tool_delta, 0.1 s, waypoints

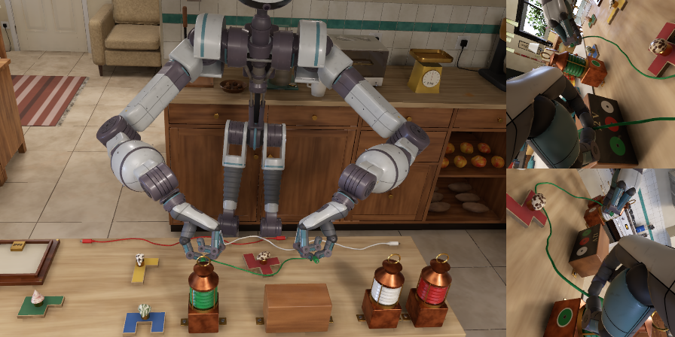R -90 900 1003, 6 85 -53, 99 -9 -4, 0, tips 24 48 133, 27 69 135, 9 54 86. L 219 897 1025, 2 85 -53, 98 10 20, 0, tips 24 -48 133, 28 -68 136, 8 -54 87. Base. Camera 1035, 3 51 86, 100 -5 0

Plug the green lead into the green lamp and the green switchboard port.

R498500498499500497500t500502499i500497498m500500499 L500493499502500503500t501497498i500503498m500500499 B500500500
